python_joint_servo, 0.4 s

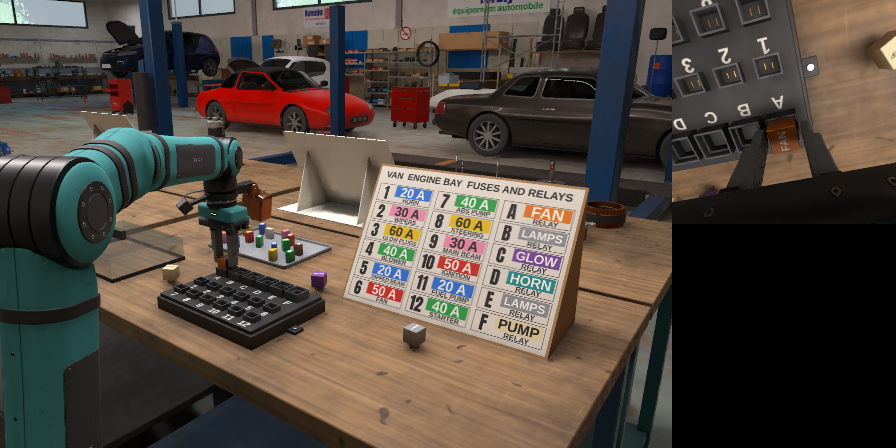R joints -10 4 94 0 82 31, 692 105 72, 0 -1 -100, 36 93 -1, 37. Base. Camera -313 -468 483, 91 29 -28, 30 -95 -1
arm.servo_j([-0.166, 0.072, 1.638, -0.005, 1.431, 0.540])
arm.gripper.move(0.037)
base.move(0.000, 0.000, 0.000)

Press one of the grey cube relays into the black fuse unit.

arm.servo_j([-0.162, 0.069, 1.601, -0.006, 1.471, 0.527])
arm.gripper.move(0.040)
